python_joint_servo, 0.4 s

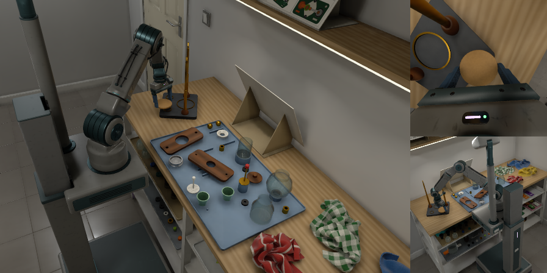R joints -33 50 20 90 -31 52 -40, 463 375 66, 4 -17 -98, -95 -30 1, 87. Torso joints 601. Base. Camera -140 -964 1024, 43 65 -63, 86 -51 7
arm.servo_j([-0.574, 0.865, 0.351, 1.569, -0.533, 0.916, -0.690])
arm.gripper.move(0.087)
torso.move(0.601)
base.move(0.000, 0.000, 0.000)

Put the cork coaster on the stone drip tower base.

arm.servo_j([-0.554, 1.019, 0.413, 1.278, -0.630, 1.012, -1.073])
arm.gripper.move(0.081)
